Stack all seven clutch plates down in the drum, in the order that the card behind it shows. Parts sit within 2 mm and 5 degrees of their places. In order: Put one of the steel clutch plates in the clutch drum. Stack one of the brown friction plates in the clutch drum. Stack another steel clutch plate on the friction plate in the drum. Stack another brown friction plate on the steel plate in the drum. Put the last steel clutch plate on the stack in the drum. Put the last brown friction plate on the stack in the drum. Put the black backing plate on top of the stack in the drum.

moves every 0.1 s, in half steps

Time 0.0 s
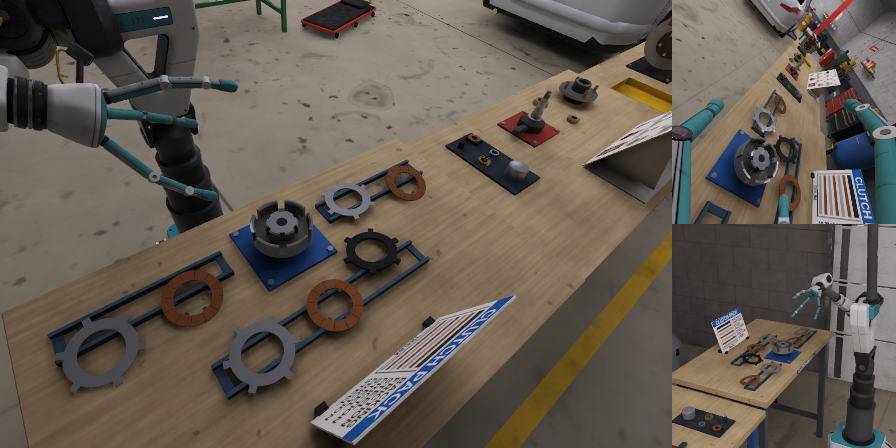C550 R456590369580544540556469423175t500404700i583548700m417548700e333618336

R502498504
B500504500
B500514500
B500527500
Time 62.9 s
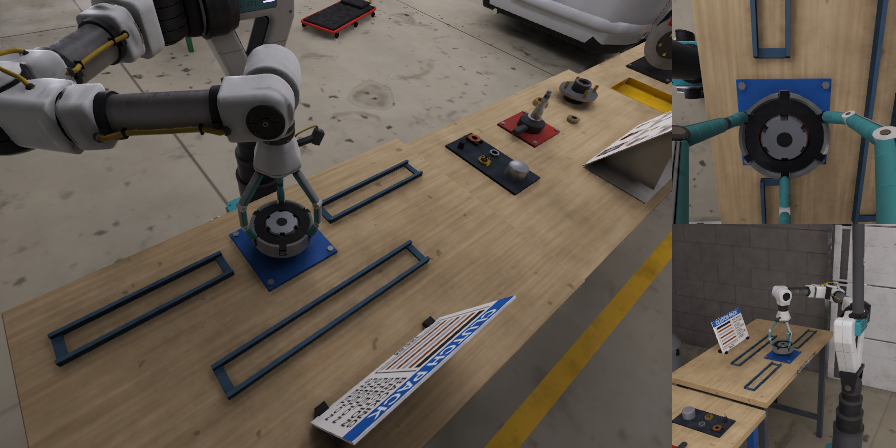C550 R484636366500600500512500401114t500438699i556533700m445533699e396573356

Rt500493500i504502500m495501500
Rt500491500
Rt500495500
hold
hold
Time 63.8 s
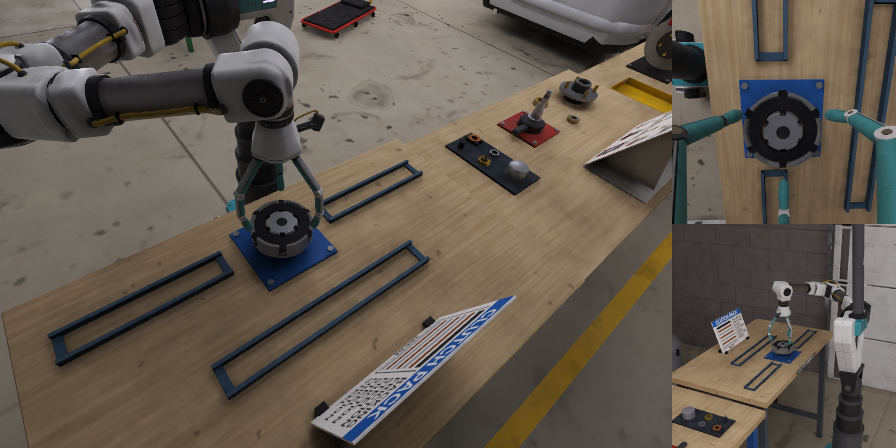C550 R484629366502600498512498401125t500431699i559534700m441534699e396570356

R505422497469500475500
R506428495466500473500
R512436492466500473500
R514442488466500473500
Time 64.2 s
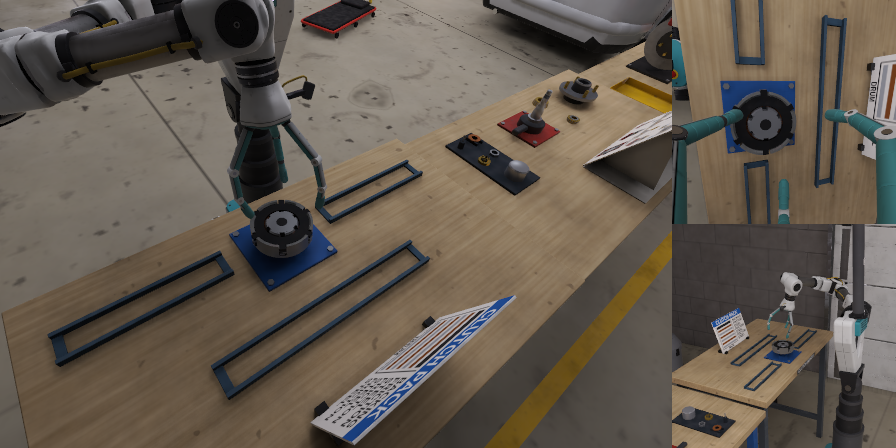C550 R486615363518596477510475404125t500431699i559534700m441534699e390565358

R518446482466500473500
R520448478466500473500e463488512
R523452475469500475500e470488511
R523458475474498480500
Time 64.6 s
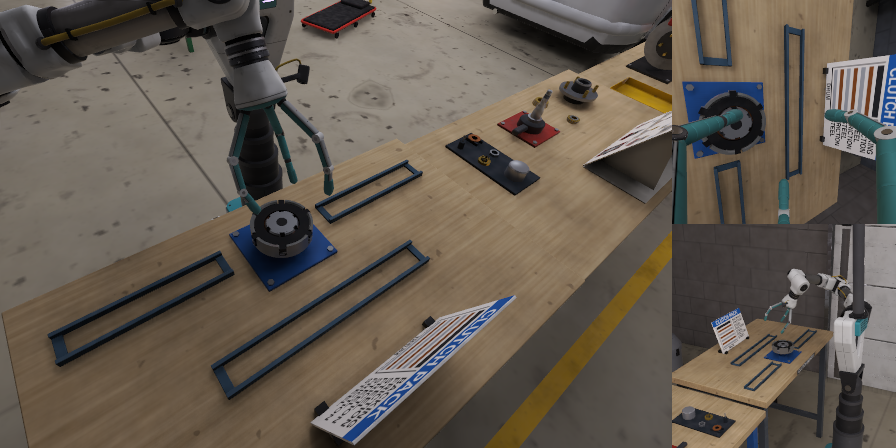C550 R491606357532586460504456410125t500431699i559534700m441534699e386562359

R518472482484498486500
R511484490492500493500
hold
hold
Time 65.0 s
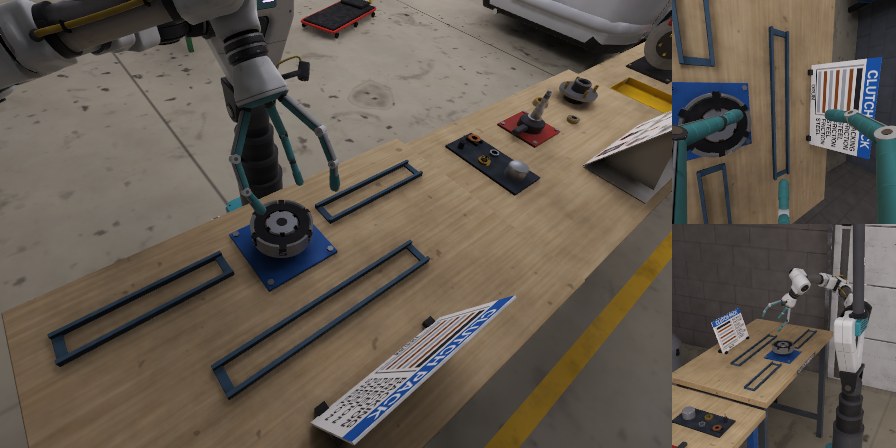C550 R493604355536582455503451413125t500431699i559534700m441534699e384562360

hold
R500498504
hold
hold
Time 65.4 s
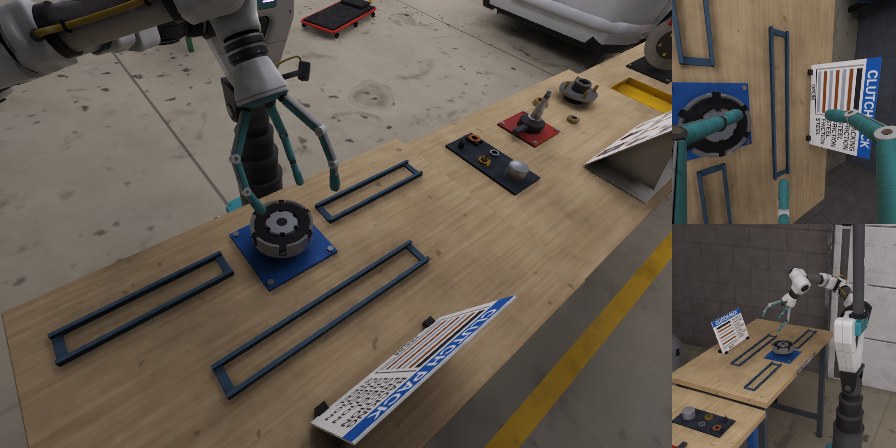C550 R493604355536582455502451413125t500431699i559534700m441534699e385562360

hold
hold
hold
hold
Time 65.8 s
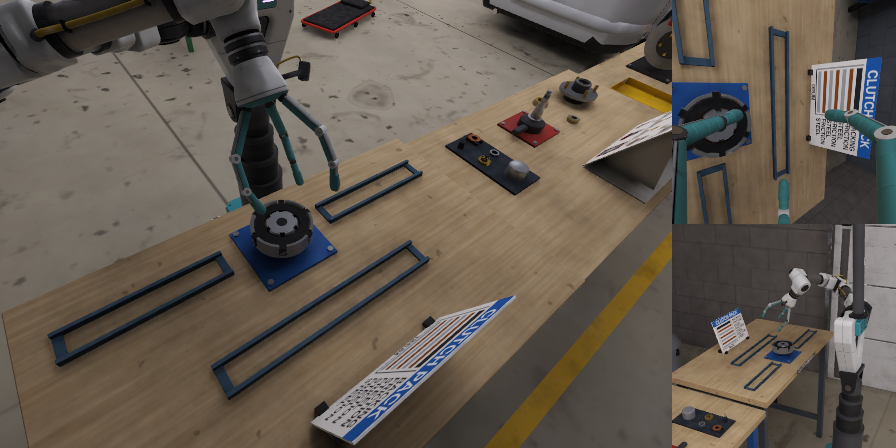C550 R493604355536582455502451413125t500431699i559534700m441534699e385562360

done
